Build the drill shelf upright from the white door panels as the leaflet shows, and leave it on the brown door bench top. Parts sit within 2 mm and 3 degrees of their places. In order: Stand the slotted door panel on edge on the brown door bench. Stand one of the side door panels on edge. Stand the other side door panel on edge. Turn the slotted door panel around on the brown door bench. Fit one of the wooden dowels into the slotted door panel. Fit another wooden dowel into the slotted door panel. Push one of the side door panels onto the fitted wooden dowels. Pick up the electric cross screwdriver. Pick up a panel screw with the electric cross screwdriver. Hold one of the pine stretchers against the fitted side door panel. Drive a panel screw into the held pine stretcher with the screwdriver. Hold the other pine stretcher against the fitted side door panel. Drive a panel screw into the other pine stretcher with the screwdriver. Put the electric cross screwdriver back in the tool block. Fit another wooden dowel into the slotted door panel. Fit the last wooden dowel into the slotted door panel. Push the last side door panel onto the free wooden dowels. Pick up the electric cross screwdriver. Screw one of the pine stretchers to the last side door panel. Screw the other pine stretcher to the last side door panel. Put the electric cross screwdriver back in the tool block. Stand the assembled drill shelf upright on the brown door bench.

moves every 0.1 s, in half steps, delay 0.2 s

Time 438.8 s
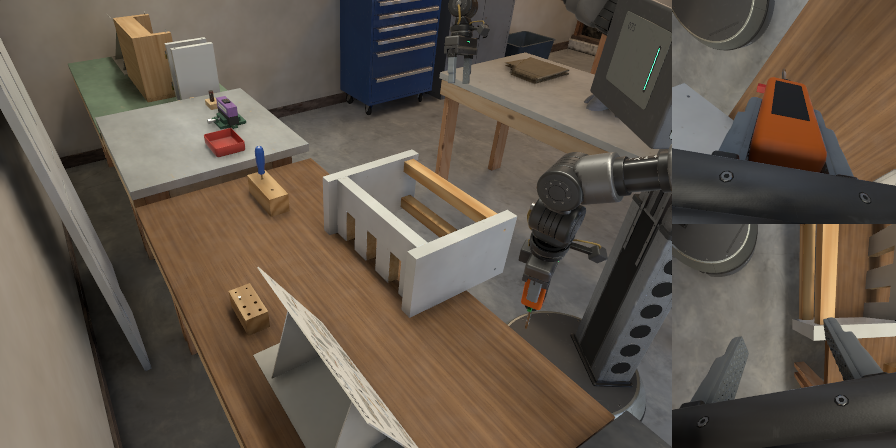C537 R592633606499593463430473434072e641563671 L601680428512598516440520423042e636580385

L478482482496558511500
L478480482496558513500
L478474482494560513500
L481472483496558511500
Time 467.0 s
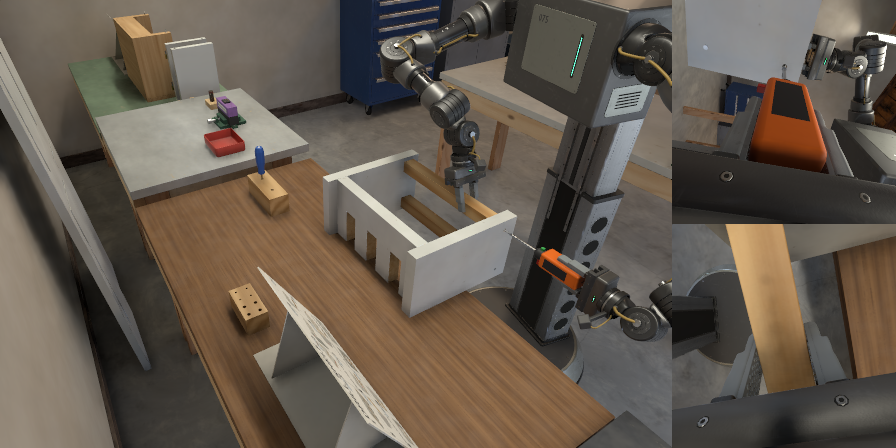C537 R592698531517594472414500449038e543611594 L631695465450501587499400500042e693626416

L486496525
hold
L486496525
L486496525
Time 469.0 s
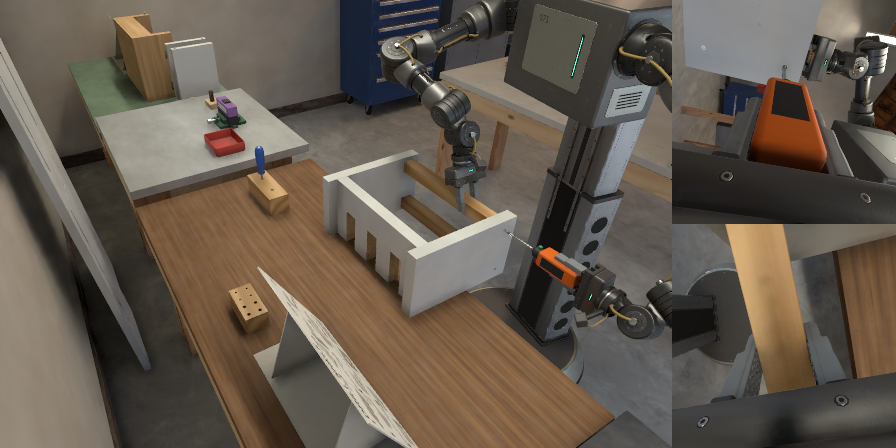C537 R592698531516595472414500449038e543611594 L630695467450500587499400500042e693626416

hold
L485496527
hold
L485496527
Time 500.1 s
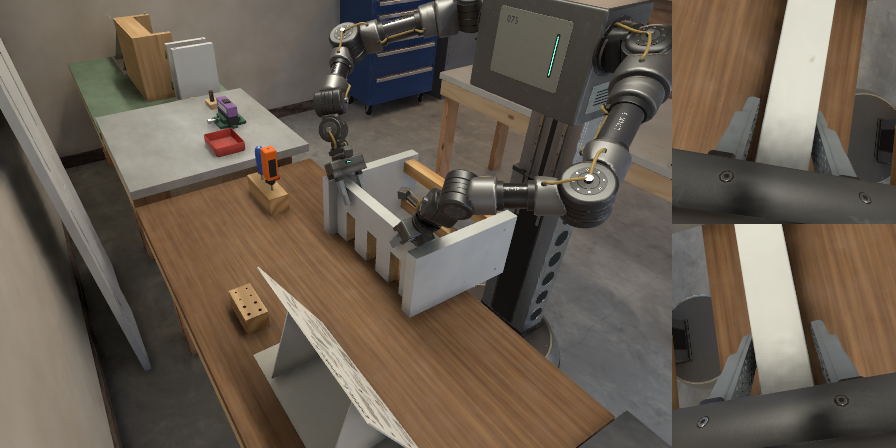C537 R513698541530581449414500449050e508609628 L540698495470581551586500551045e616627438

R502500502
hold
hold
hold
R498500498 L495498497
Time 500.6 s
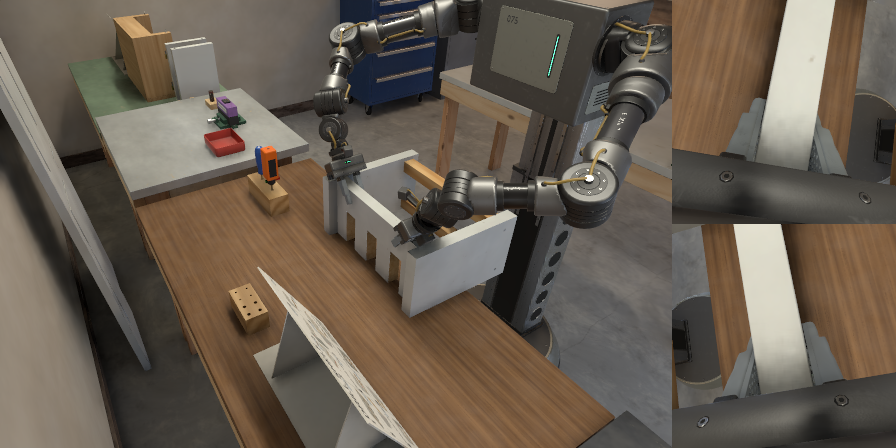C537 R513698541530581449414500449035e508609628 L540698495470581550586500551035e616627438

R491500494e498492490 L488498492
R479500488 L479498486
R468500480 L467498478
R454500472 L456498472
R449500467 L449498467500498500500
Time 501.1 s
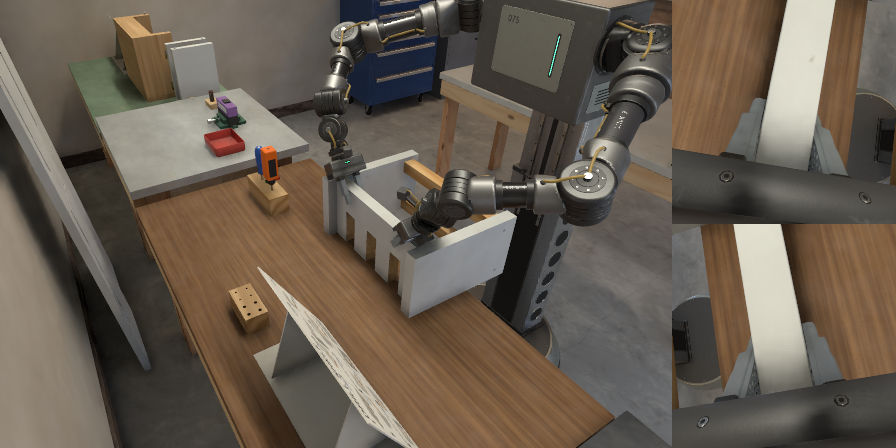C537 R512698541530581449414500450035e508609627 L539698494471581551586500550035e615627439

R447500465 L447498465
R446498463500498502500 L446496463
R444494462 L444492462498500502500
R444486464499500506500 L444484462497500505500
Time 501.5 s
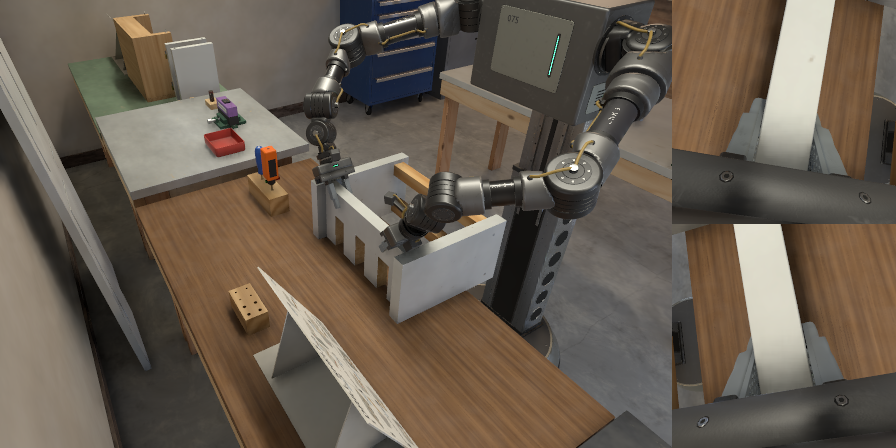C537 R503698535530581449414500449035e507609619 L530698489470581551586500551035e609624442

R447476465496500509500 L444474464495500507500
R449462467494498513500 L447460467492498512500
R454446470489498518500 L454444470487498519500
R461436475488498523500 L461434475486498521500
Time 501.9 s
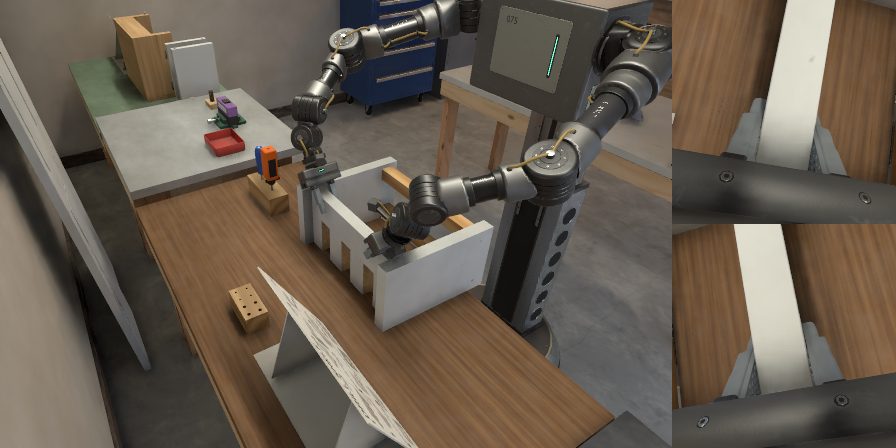C537 R494698529530581449414500449035e507608608 L521698483470581551586500551034e600620448

R468430480486500525500 L465428478486500523500
R468430482486500525500 L466428480484500523500
R470430481486500525500e489464530 L470428481484498525500
R474430482484500525500e490466532 L474428482484500525500e524476463
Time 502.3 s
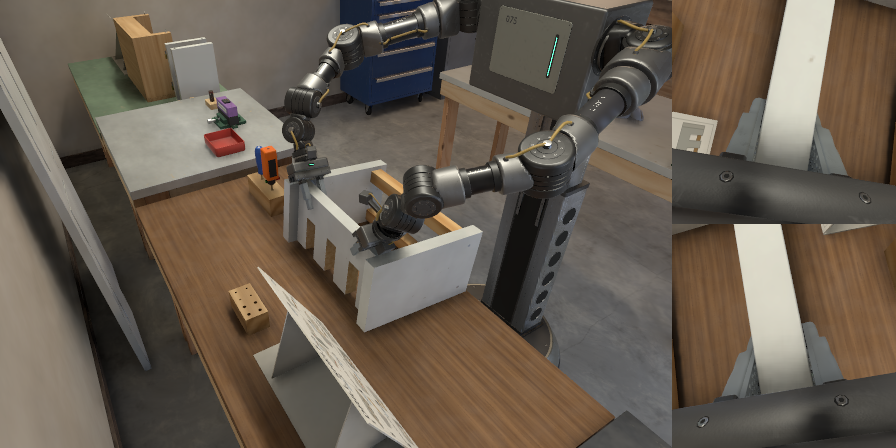C537 R484690523522580444415488449035e506604607 L512690477462580546585512551035e598615447

R482426489484500525500e491466540 L483422485484500525500e529474460
R487428494484500523500 L488424490484500525500
R491432498484500523500 L493428493486500525500
R494440499486500521500 L497436494488500523500
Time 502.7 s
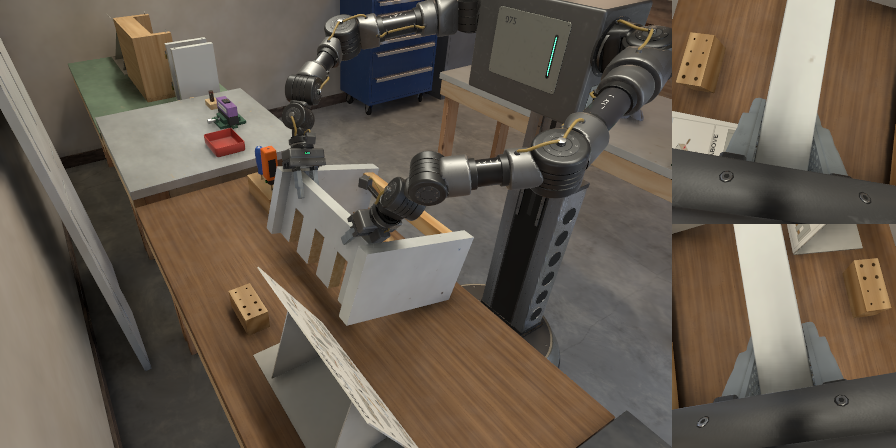C537 R479679520510578438418472451035e505599613 L506679474451578539583528549035e602611441

R496442501486500521500 L497440496488500523500
R496444501486498521500 L500440498488500523500
R500446502486500521500 L504442499488500523500
R505446503484500521500 L506444501486500523500
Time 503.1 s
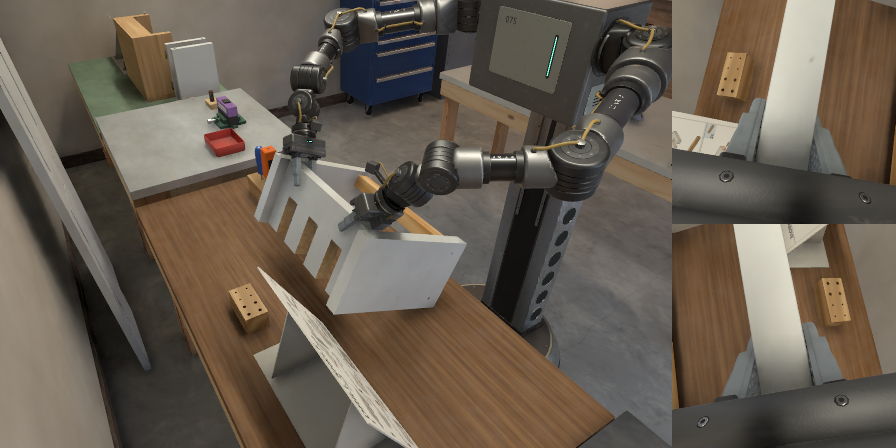C537 R477671519501574432422458454035e504596620 L504671473441574532578542546035e607610436

R505450507484500521500 L509448502486500523500
R507454507484500521500 L511452504486500523500
R512458510486500521500 L516456507488500523500
R519462513484500521500 L520460508486502523500
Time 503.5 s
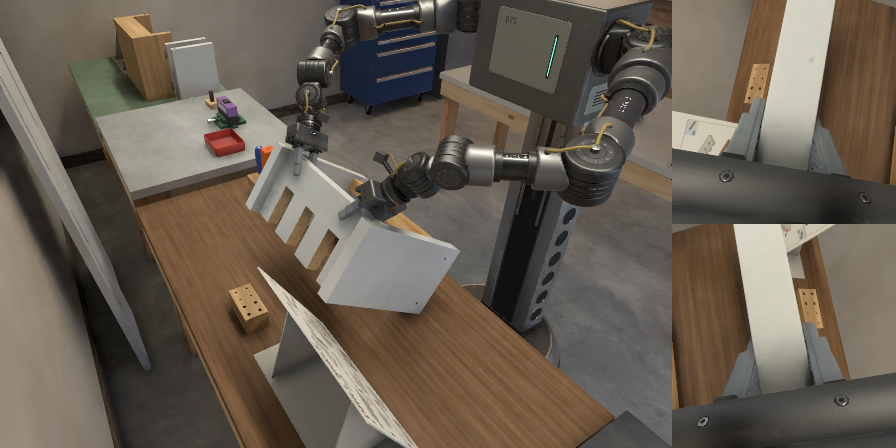C537 R476663519490566426430442458035e505596627 L504663472430566526570558542035e611611433

R526466518484500521500 L527464515486502523500
R533468522484498523500 L536466520486500525500e536516485
R540472527482498524500 L543470524484500525500e544522484
R546476530482498524500 L548474528484500525500e546526485
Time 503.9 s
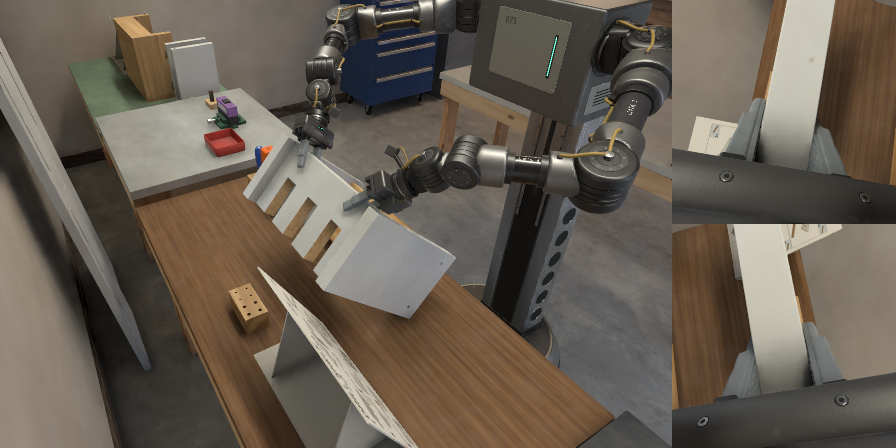C537 R479659520483560422436433462035e506597634 L506659474423560522564567538035e617613430

R551480535484500523500e518522552 L553478531486502525500e547530489
R551482535484500523500e520526551 L553482531486502525500e548534493
R551486535484500521500e521530549 L553486531486502523500e546540497
R551490535484498521500e523536547 L553488533488500523500e549548503
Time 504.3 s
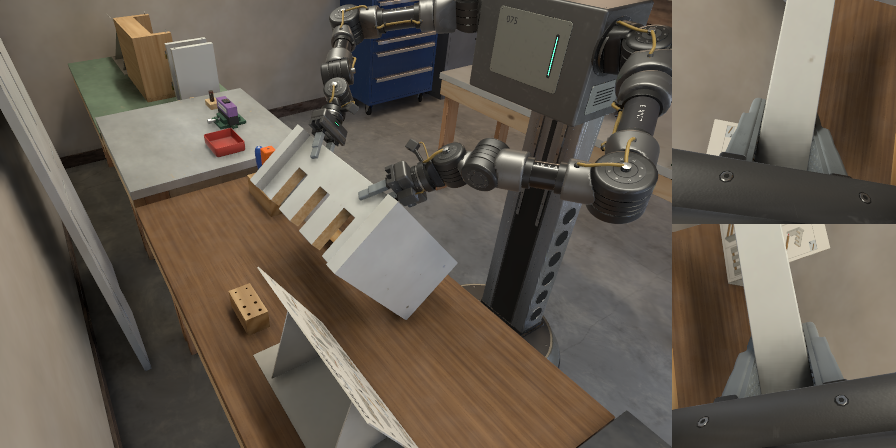C537 R488656526475550417448421468035e509600643 L515656479415550517553579531035e625617427

R553492535484498521500e526540542 L555492532488502523500e549554509
R551494535484498521500e527544538 L553496533488502523500e548558515
R551498535483498519500e529546533 L553498533488502523500e549564521
R549500533483500519500e530548529 L553502533488502523500e546568528
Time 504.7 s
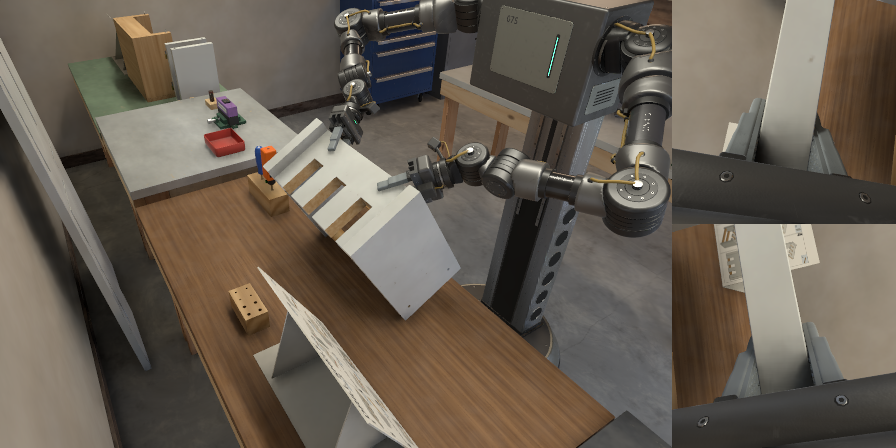C537 R497654531470541414457413474035e513605652 L524654485410541514543587525035e633625427

R549502533483500519500e531552527 L551504533488502523500e547572536
R549506533485498519500e533552522 L551506533488502521500e547570542
R547508532485498519500e532552518 L549510531490502520500e547566544
R546510530485498519500e534550516 L549512531490502520500e545560542
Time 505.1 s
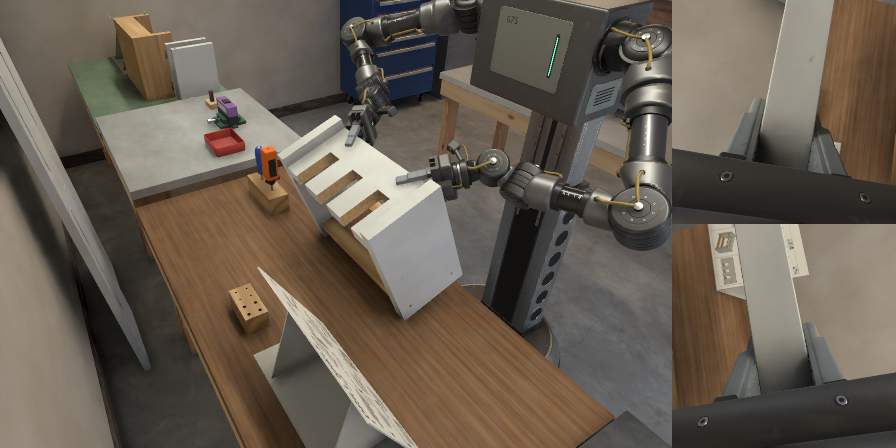C537 R509655538464528411471406482035e519614658 L536655492405528511530594517035e643638431

R544510528487500517500e531548512 L544512530489502518500e542550539
R538510527487500515500e530540511 L540514527491502516500e539540535
R533510522488500514500 L535514524492502514500e534532530
R530510521490500512500 L532514520492502514500e529524525
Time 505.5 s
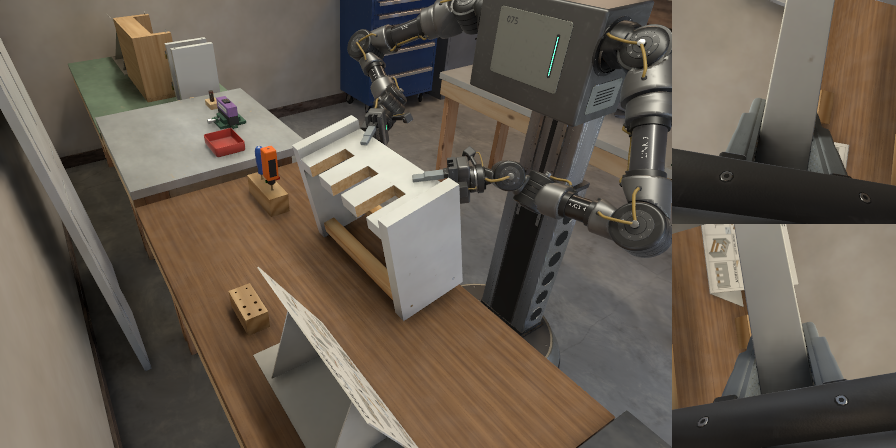C537 R518657544462518409481402489035e525624662 L545657497402518509519598511035e652650440

R526510519490498510500 L528514519492502512500e526520521
R523510516492498510500 L523512516494502509500e522516518
R519508515491500508500 L521512514494502509500e519512517
R519508513493500507500 L521512514495502507500e517510513
